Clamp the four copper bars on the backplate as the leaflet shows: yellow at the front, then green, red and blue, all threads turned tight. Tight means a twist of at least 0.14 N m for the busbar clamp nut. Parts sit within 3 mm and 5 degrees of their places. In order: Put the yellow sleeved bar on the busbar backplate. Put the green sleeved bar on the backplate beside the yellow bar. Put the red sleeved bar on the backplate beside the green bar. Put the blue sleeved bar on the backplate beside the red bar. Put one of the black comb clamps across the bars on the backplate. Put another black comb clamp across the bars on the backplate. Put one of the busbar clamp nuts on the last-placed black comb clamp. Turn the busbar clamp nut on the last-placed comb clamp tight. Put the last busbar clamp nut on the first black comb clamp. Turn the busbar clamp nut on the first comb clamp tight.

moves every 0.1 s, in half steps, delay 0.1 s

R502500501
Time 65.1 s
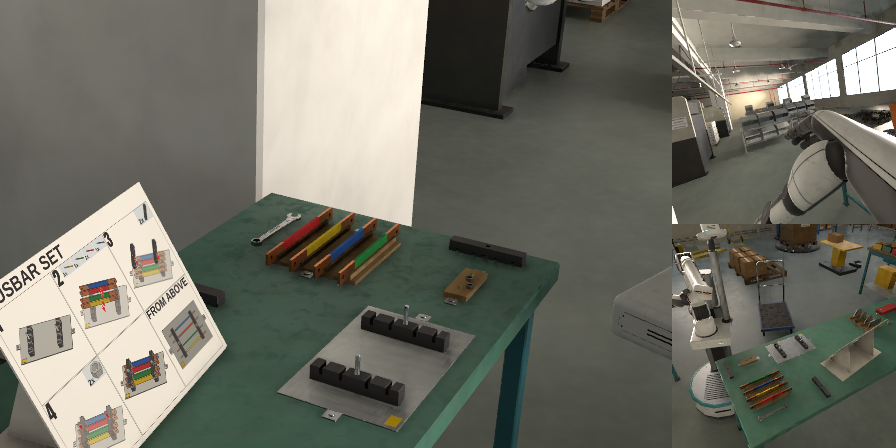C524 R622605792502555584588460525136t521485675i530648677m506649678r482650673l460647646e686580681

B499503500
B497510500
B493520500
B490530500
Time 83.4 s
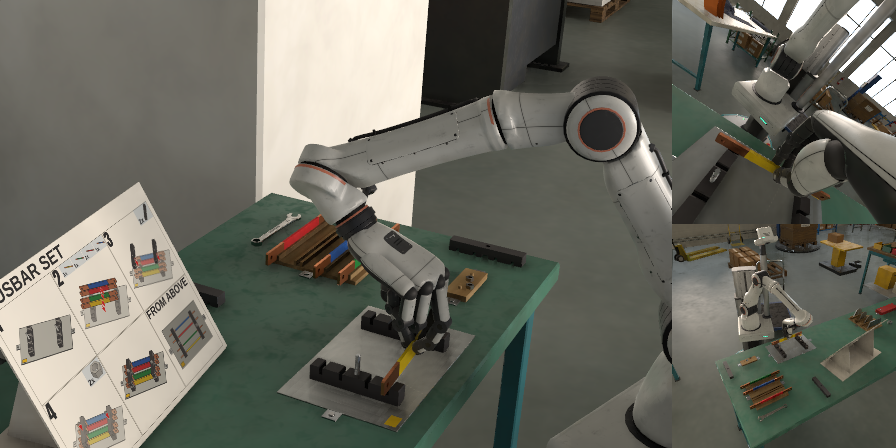C524 R540706618511599496587489451000t520556677i534576678m509578678r485561579l469559572e598613611

hold
hold
R507502504498506504500
R509506505497510505500
R507510504495506504500
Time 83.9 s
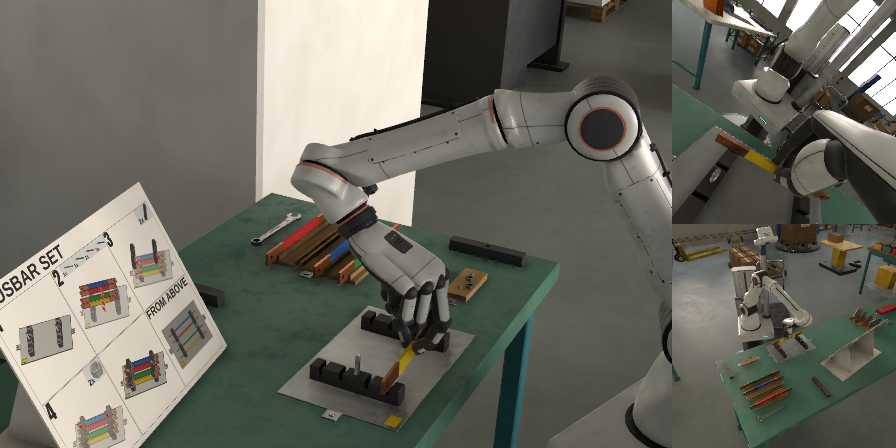C524 R541707618509599495585490449000t520556677i534576678m509578678r485561579l469559572e599612611

R504512502
R503514499
R503514499
hold
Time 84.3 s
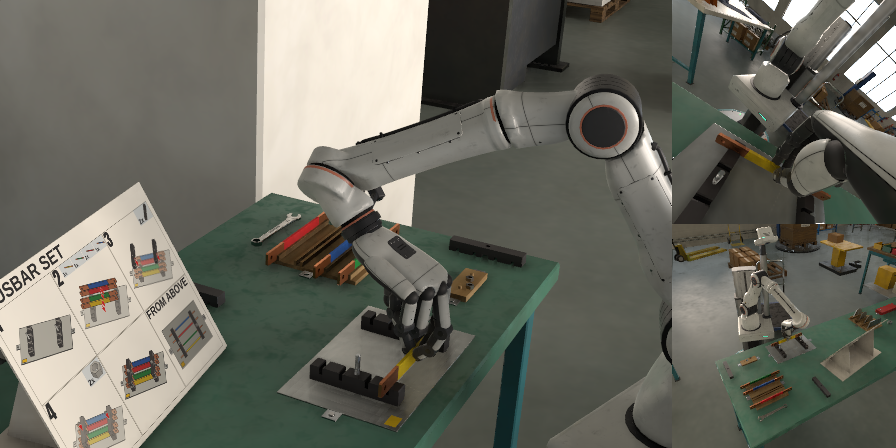C524 R541710618508599493585490448000t520556677i534576678m509578678r485561579l469559572e599612612

hold
hold
R503498499t501509497i499495498m500496498
Rt500501500i500499500m500499500
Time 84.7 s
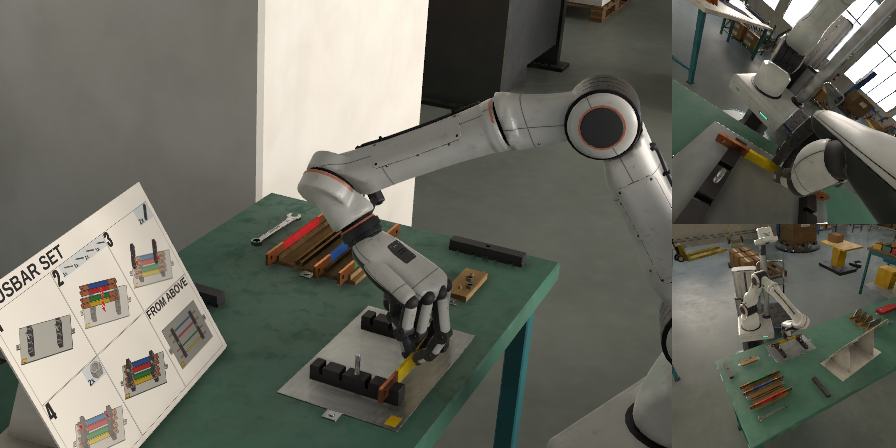C524 R541711618508599493585490448000t520556677i534576678m509578678r485561579l469559572e598612612

Rt500499500i500501500m500501500
Rt500499500i500502500m500502500
Rt500498500i500502500m500503500
Rt500498500i500503500m500503500
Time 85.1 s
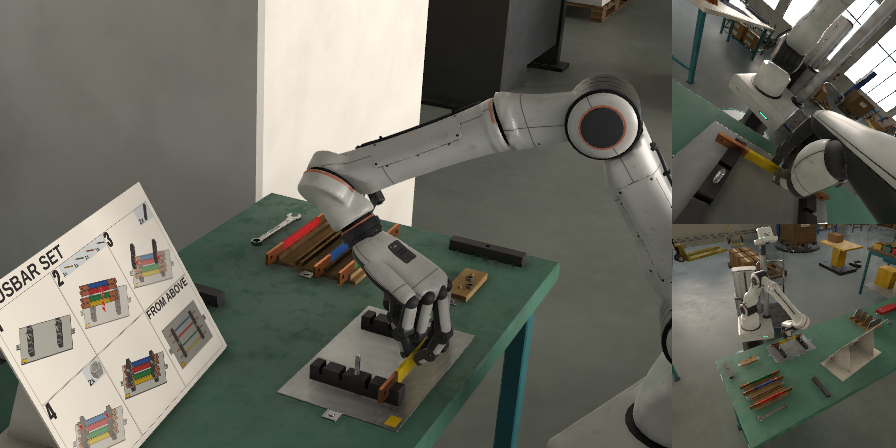C524 R541711618508599493585490448005t520553677i534578679m509580678r485561579l469559572e598612612

Rt500494500i500507500m500505500r500497504l501498503
Rt501496499r501496505l501496505
Rm500502500r500498509l501498507
Rt501500500i500501500r500499505l501499504
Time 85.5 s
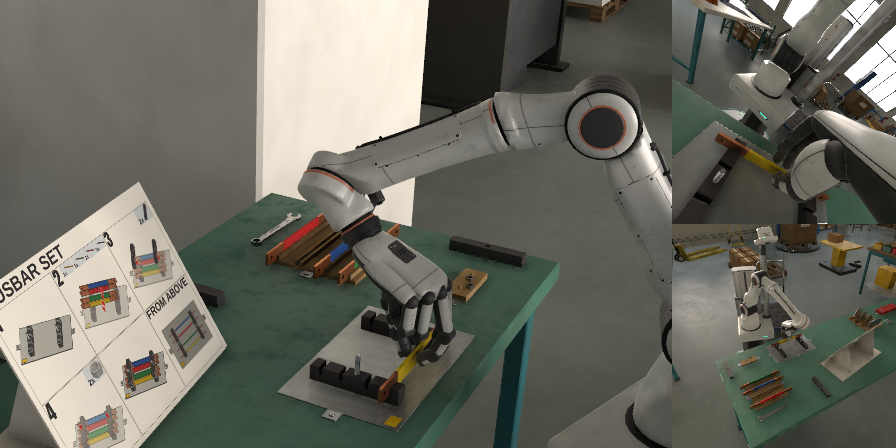C524 R541711618508599493585490448015t521548677i534584679m509585678r486558584l469556576e598612612

Rl501500503
Rr500500503l500500502
R502488501r500500503l500500502
R502472501502496501500r500500503l501500502
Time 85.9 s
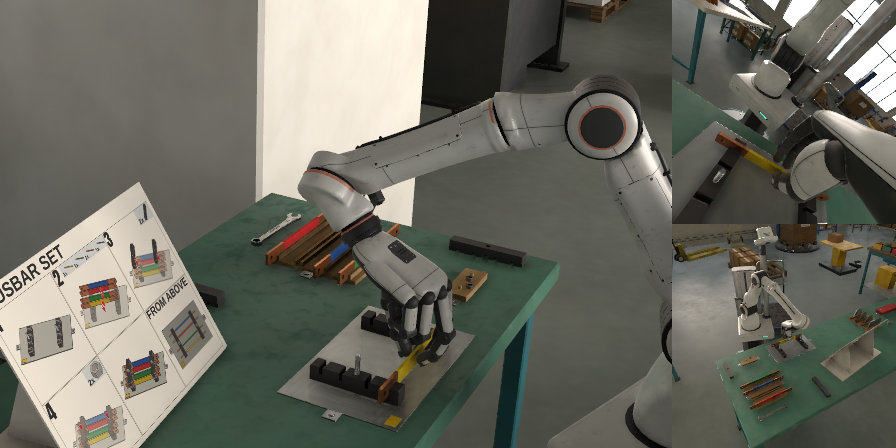C524 R541711618508599493585490448015t521549677i534585679m509584678r486558589l469556581e598612612

R501454507502480501500r500500503l501500502
R501442516500456500500r500500503l501500503
R499446533501440498500
R493464553503436499500
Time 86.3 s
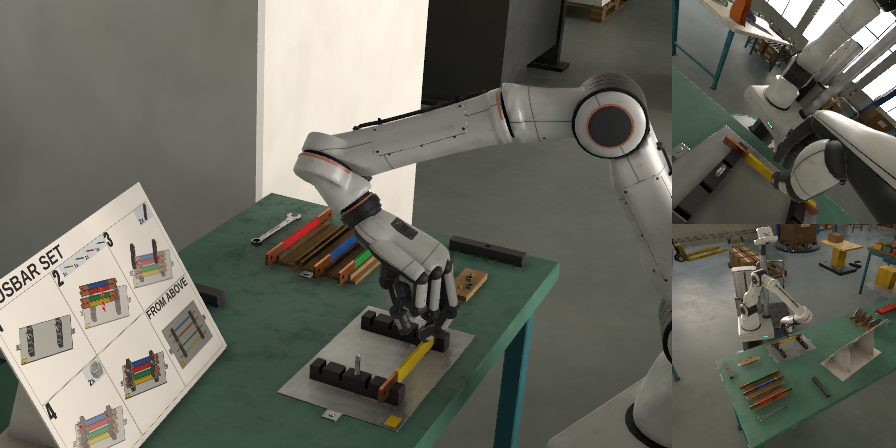C524 R541701621507600495594491468015t521549677i534585679m509584678r486558593l470556584e600611610

R490480567503434499500
R493494571504432497500
R493498571504432497500
R492500572503434499500
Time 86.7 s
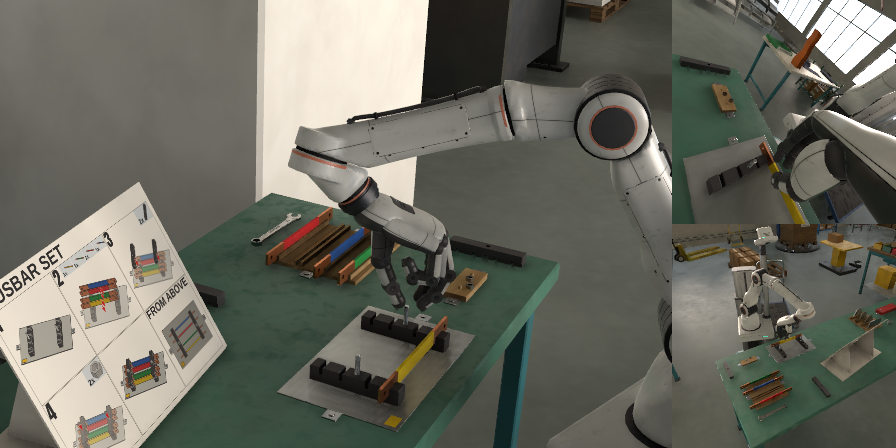C524 R538697635509600499598492519015t521549677i534585679m509584678r486558594l470556585e600611608

R493498575504432502500
R494498573504432502500
R494496573504434502500
R493498575504434502500
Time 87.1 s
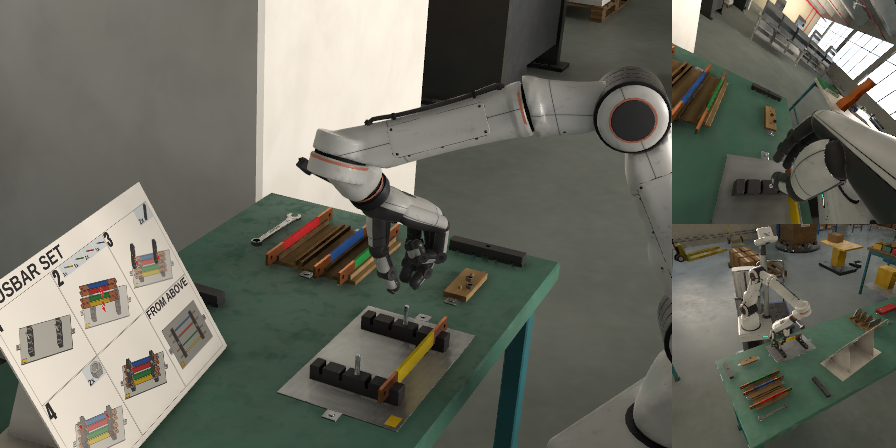C524 R536697654508600503572492569015t521549677i534585679m509584678r486558594l470556585e608607607

R494498573504432502500
R494498573504432502500
R494496573503432504500
R495498572503434504500
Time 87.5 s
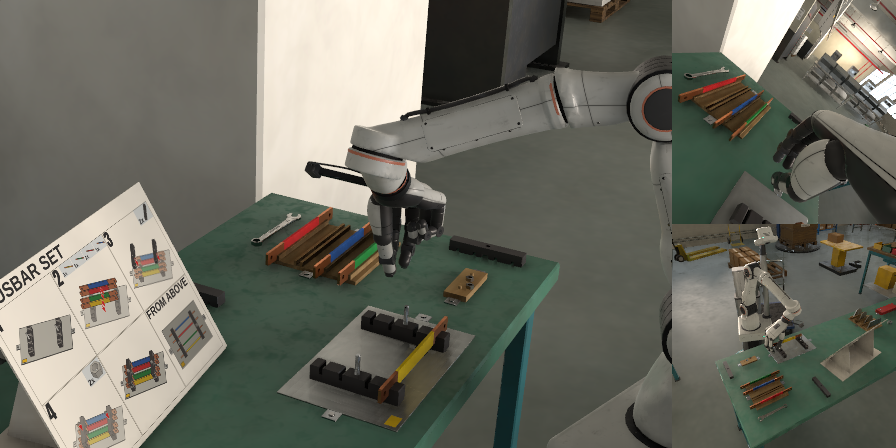C524 R534698668506600505535493594015t521549677i534585679m509584678r486558594l470556585e617603607

R495498572503434504500
R496498574502432505500
R495498572502434505500
R496498570502438505500
